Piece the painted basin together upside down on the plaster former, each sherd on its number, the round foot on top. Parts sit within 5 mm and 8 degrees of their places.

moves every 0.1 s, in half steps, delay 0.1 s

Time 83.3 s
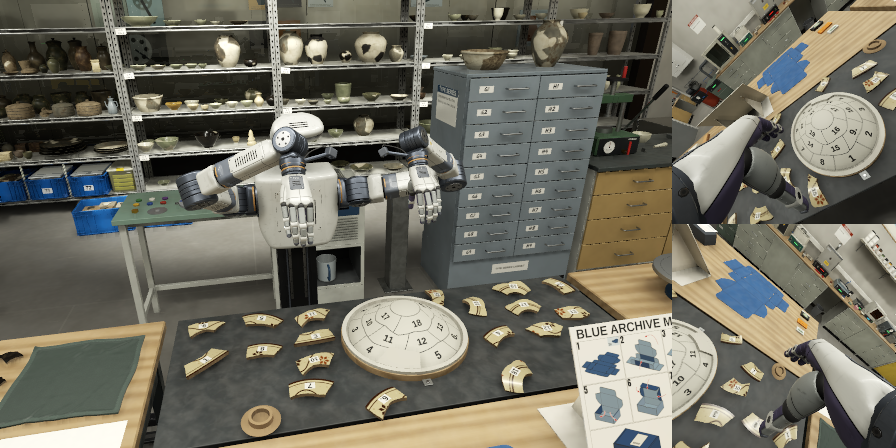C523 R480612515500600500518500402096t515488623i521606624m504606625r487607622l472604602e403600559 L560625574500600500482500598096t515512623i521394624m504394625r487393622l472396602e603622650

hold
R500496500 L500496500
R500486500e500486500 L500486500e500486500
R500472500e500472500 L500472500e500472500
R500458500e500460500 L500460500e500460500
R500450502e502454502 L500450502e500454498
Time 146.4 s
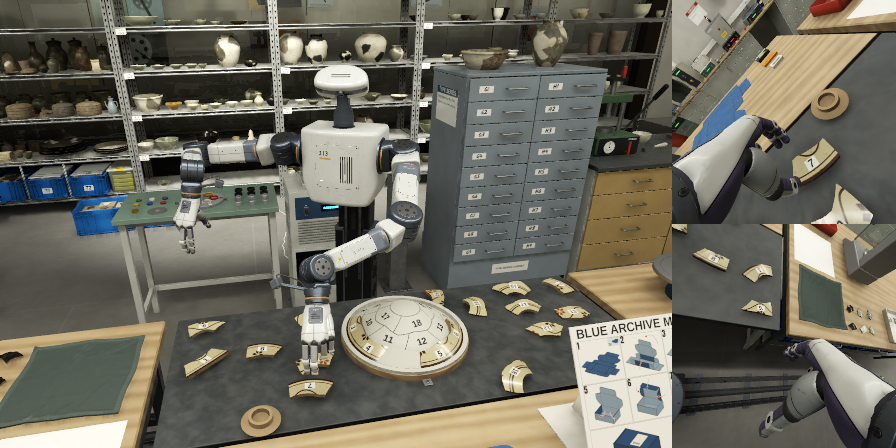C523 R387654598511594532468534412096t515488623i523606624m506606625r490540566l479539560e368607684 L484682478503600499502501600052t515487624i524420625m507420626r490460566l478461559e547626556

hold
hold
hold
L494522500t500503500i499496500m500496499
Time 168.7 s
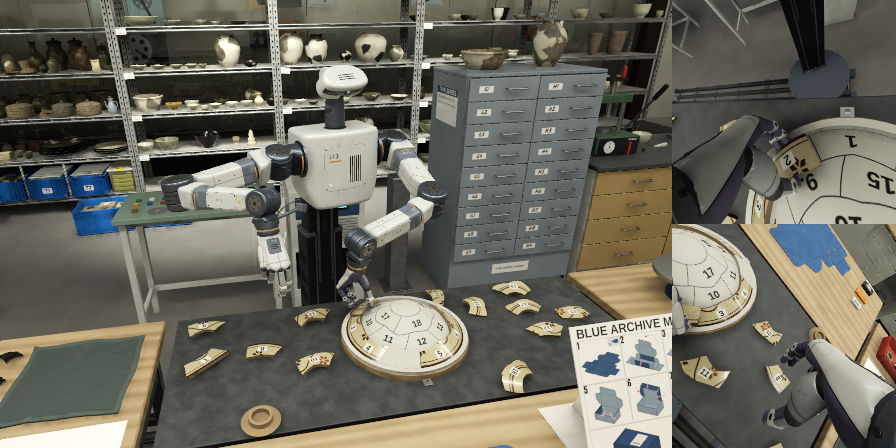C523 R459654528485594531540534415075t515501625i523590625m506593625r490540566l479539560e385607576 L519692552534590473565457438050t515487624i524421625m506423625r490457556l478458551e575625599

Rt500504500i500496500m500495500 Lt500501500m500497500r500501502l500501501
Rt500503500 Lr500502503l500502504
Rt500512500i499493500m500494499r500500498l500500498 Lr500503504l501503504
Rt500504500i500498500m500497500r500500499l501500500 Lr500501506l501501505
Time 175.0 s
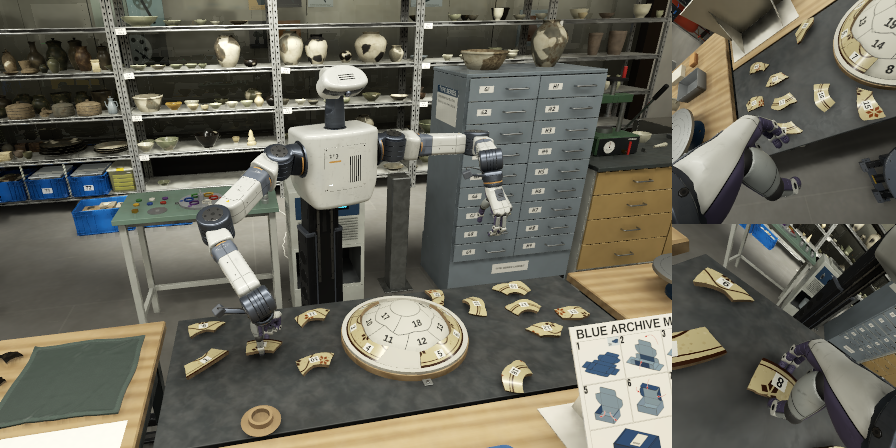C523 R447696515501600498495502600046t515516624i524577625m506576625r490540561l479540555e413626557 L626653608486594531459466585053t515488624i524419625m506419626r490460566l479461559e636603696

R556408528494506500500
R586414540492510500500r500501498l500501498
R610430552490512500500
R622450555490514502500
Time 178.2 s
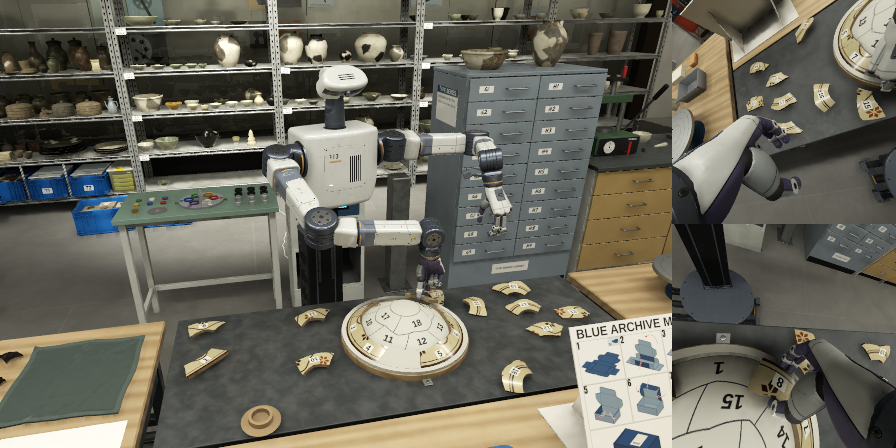C523 R565691562480590461537543582045t515516624i524577625m506576625r490542556l478541551e488630558 L626653608486594531459466585053t515488624i524419625m506419626r490460566l479461559e636603696

R506504494500506498500
R504500498500504500500t500511499m500494499r500501499
hold
hold
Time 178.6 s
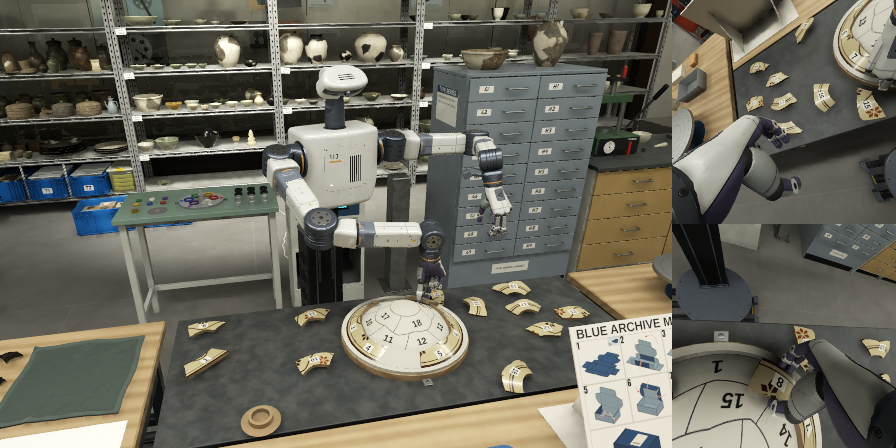C523 R565692561480590462540543581045t516516624i524577625m506576625r490543556l478541551e488631558 L625652608486594531459466585053t515488624i524419625m506419626r490460566l479461559e636603696

R500500500
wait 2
Rt500506499i500497500m500497499
Rt501500500i500500501m500499500
Rt500498500i500502500m500502500
Rt500497500i500503500m500503500
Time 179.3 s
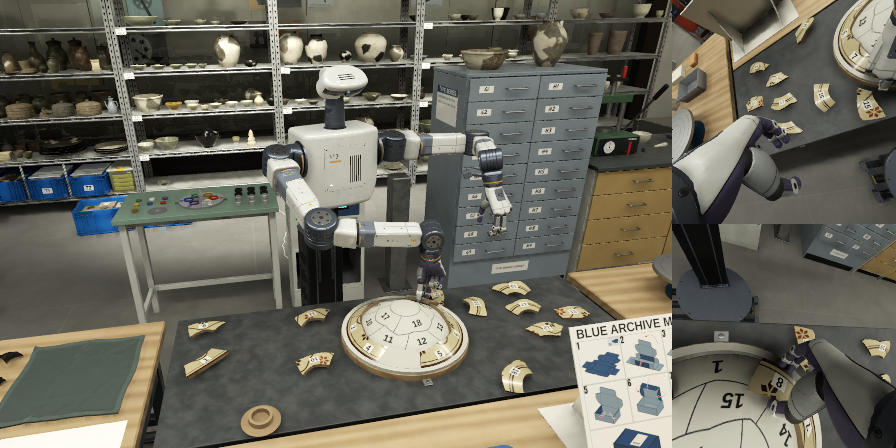C523 R565692561480590462539543581048t516515624i524578626m506577625r490543556l478541551e488631558 L626653608486594531459466585053t515488624i524419625m506419626r490460566l479461559e636603696

Rm500503500
Rm500503500r500499502l500499502
Rr500498504
Rr500499503l501498505
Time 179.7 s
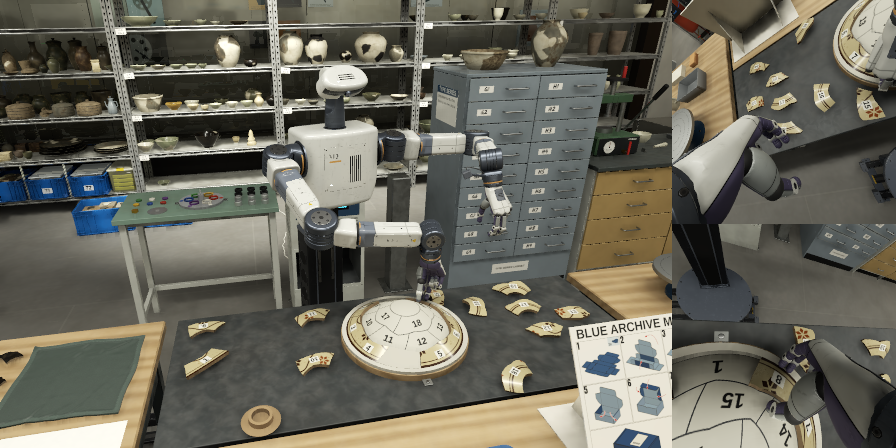C523 R565691561480590462539543581053t516513624i524580625m506580625r490542557l478541552e488631558 L626652608486594531459466585053t515488624i524419625m506419626r490460566l479461559e636603696

Rr500499506l500500504
R502496502l500500502
R502492506r500499504l500500502
R504488508r500500502
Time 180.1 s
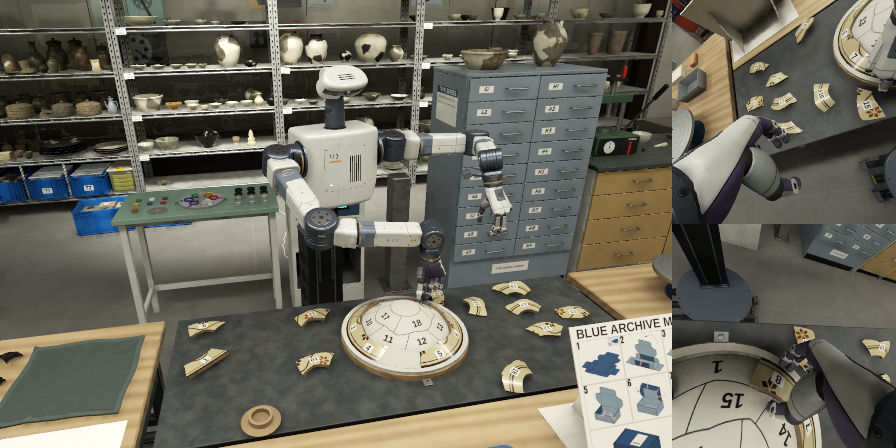C523 R565691562480590462539543581053t516512624i524581625m506581625r490541563l478540556e488631558 L625653608486594531459466585053t515488624i524419625m506419626r490460566l479461559e636603696

R504476512r500500502l500500502
R504458516500502500500e502476492
R480448508502506498500l501500501
R440448488504514498500
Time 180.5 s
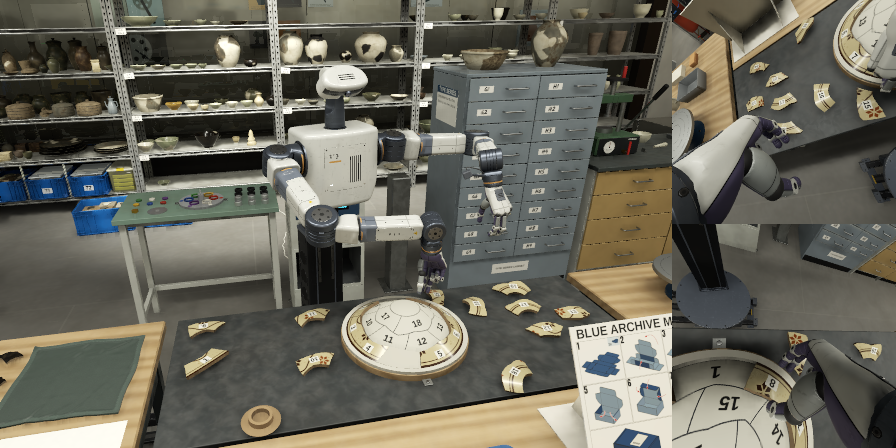C523 R566685564480590462540543581053t516512624i524581625m506581625r490540565l478540559e489628558 L626653608486594531459466585053t515488624i524419625m506419626r490460566l479461559e636603696

R404454466506524498500
R382462451508530496500l500499501
R372472445510536494500
R368478441510540494500e344492479
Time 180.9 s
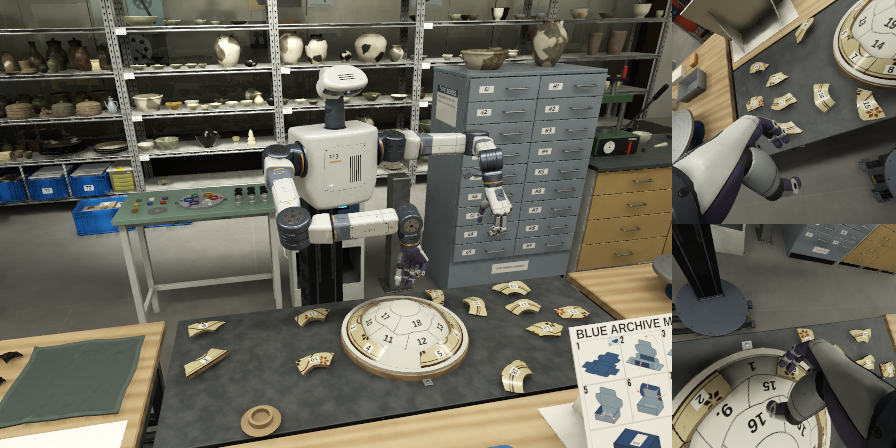C523 R546676558477592470555538574053t516512624i524581625m506581625r490540566l479539559e470626550 L625653608486594531459466585053t515488624i524419625m506419626r490460566l479461559e636603696

R370484443510542492500
R370488443508544492500
R368494443508548490500
R366494441508550488500
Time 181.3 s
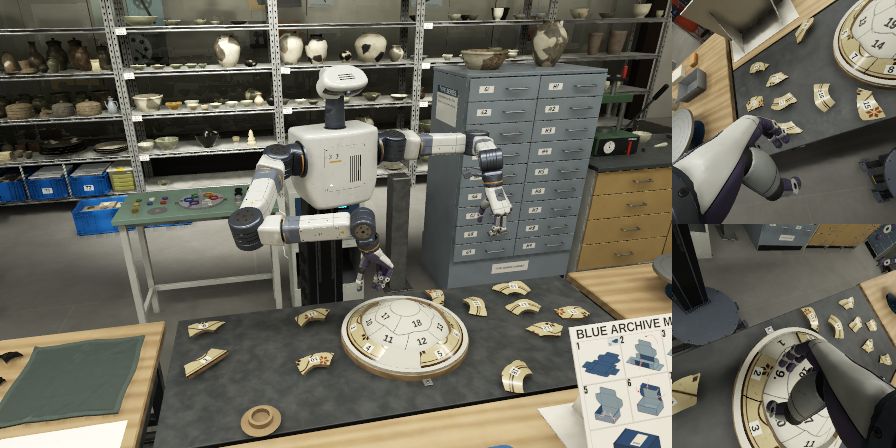C523 R519673546475595483577530556053t516512624i524581625m506581625r490540566l479539560e438625548 L626653608486594531459466585053t515488624i524419625m506419626r490460566l479461559e636603696

R368498441508550488500
R366498441506552488500
R366500443504552486500e374462569
R368500445502552486500
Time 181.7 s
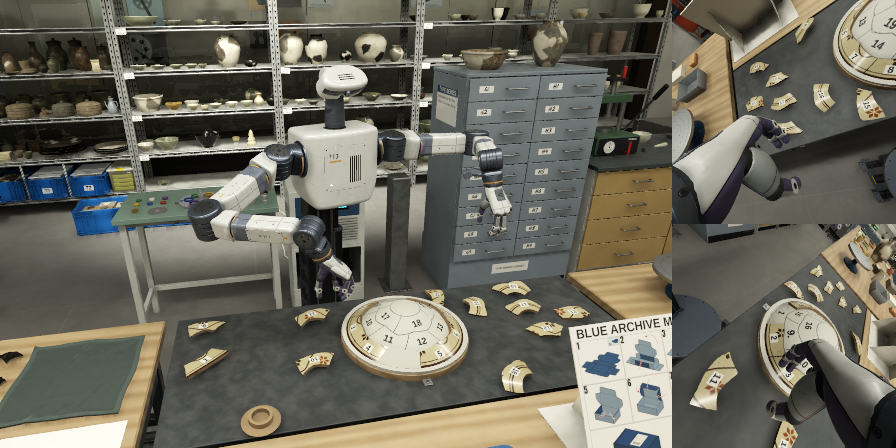C523 R492672535481598496595520526053t516512624i524581625m506581625r490540566l479539560e408623559 L625652608486594531459466585053t515488624i524419625m506419626r490460566l479461559e636603696

R364500443502552486500
R364502445500552486500
R366502445498550486500
R368504445498548488500
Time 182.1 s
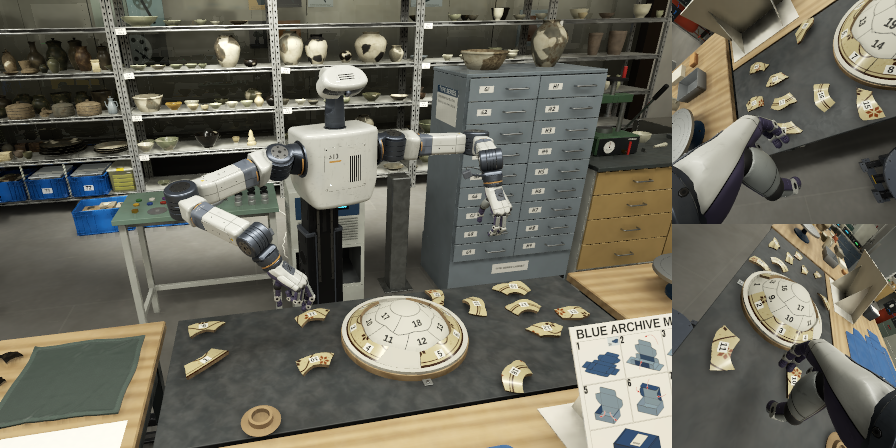C523 R464673524491600502599509489053t516512624i524581625m506581625r490540566l479539560e386613575 L625652608486594531459466585053t515488624i524419625m506419626r490460566l479461559e636603696

R366506445496546488500
R366508445496544488500
R368512447494542490500
R370516447494538492500
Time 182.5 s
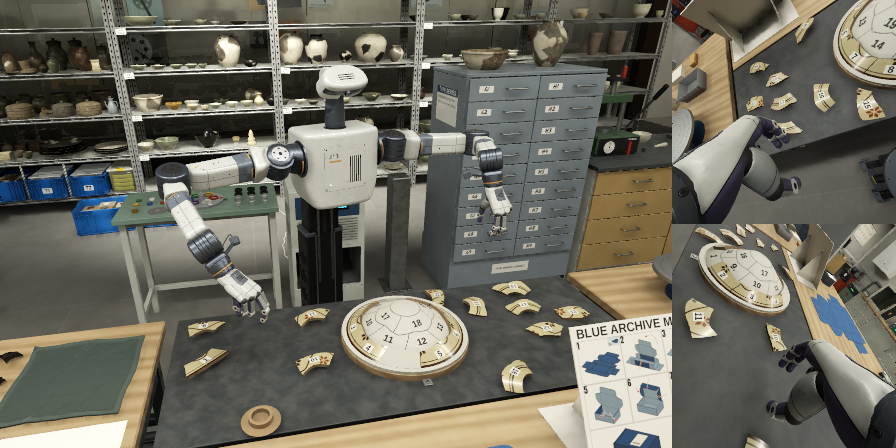C523 R437674513501600501591500458053t516512624i524581625m506581625r490540566l479539560e377603587 L626652608486594531459466585053t515488624i524419625m506419626r490460566l479461559e636603696

R378520451494532494500
R394522456496526494500
R418526466496518496500
R446532478498512498500
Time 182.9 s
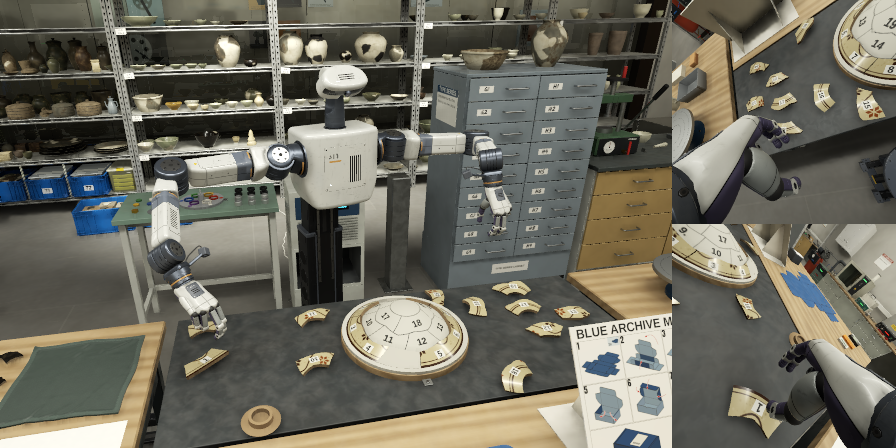C523 R413678503506600497579493439053t516512624i524581625m506581625r490540566l479539560e375600590 L625652608486594531459466585053t515488624i524419625m506419626r490460566l479461559e636603696

R472528488498506500500
hold
hold
R500498500
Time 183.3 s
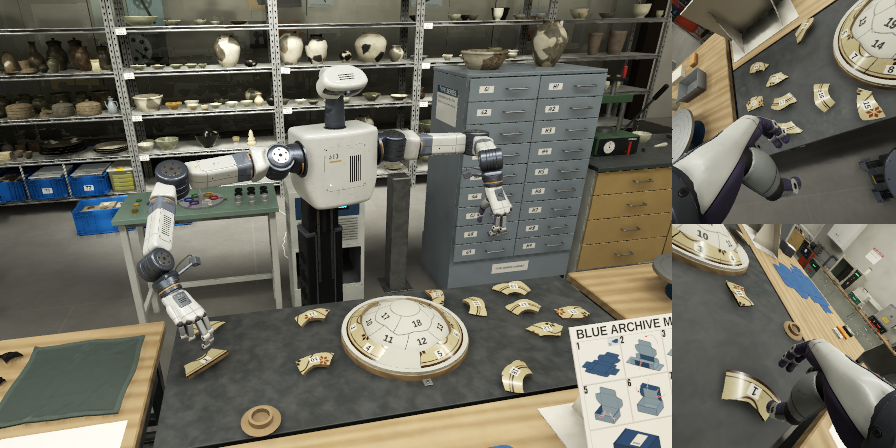C523 R408682501506600495577492436053t516512624i524581625m506581625r490540566l479539560e376602589 L625653608486594531459466585053t515488624i524419625m506419626r490460566l479461559e636603696

hold
R500504500t499501500m500499500
R504522506
R506542510502502498500
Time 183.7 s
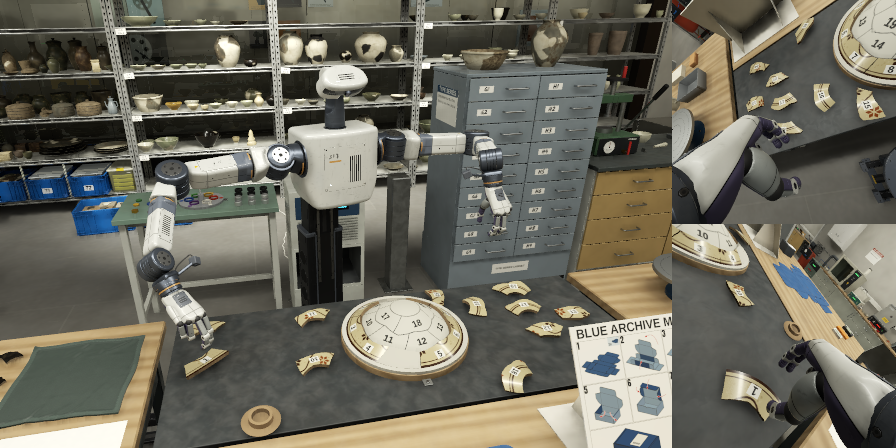C523 R408683501506600495577492436053t515513624i524581625m506581625r490540566l479539560e376602589 L626652608486594531459466585053t515488624i524419625m506419626r490460566l479461559e636603696

R508556510
R506562508
R504558504
R502546500
